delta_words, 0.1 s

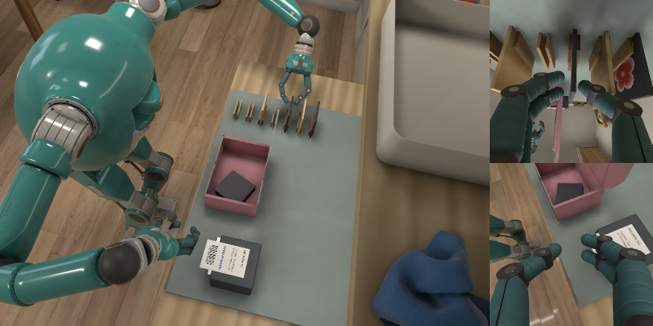R -90 843 330, 37 73 57, 84 0 -55, 24, tips 0 -21 145, 12 20 147, -12 20 147. L 220 936 837, -15 71 -69, 98 0 -22, 17, tips 0 17 146, 12 -17 147, -12 -17 147. Base. Camera 1828, 6 85 53, 100 -7 0

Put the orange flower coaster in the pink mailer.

R right 0 open 1t500500500i500500500m500500500 L left 2 down 7 near 6 tipaway 0 close 10t500495500i500505500m500506500 B500500500
